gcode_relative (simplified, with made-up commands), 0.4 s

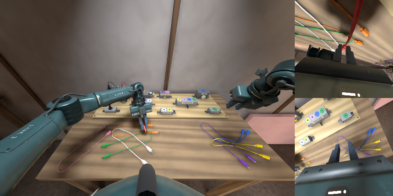R 436 -384 214, 41 -11 -91, -26 -97 0, 26. L 441 16 60, -55 -19 -81, 33 -94 0, 13. Base. Head 0 38. Camera 116 0 512, 79 0 -62, 0 -100 0

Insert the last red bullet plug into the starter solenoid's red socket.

T2 G91 G1 X40.7 Y12.2 Z26.6 A4.8 B-13.9 C-7.4 S0.0
